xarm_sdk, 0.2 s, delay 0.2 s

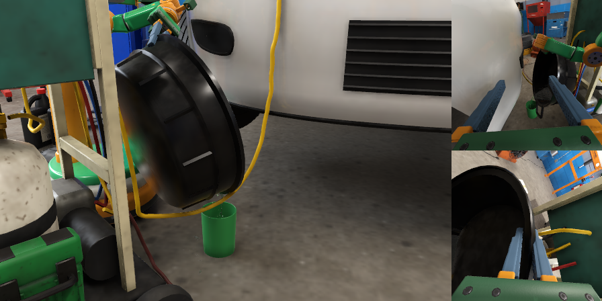R 370 -329 636, 9 -91 -40, -55 -38 74, 14. L 231 137 716, 61 -77 -18, -79 -62 1, 80. Camera 704 -1255 720, -16 93 -34, 99 17 0
right.set_servo_cartesian([369.7, -329.2, 635.5, 118.3, -32.5, -10.3])
right.set_gripper_position(145)
left.set_servo_cartesian([230.7, 136.7, 716.4, 177.0, -79.6, -48.8])
left.set_gripper_position(850)

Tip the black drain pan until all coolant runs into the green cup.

right.set_servo_cartesian([377.2, -328.6, 639.4, 117.1, -32.1, -7.7])
right.set_gripper_position(0)
left.set_servo_cartesian([230.4, 136.8, 716.5, 177.3, -79.7, -49.1])
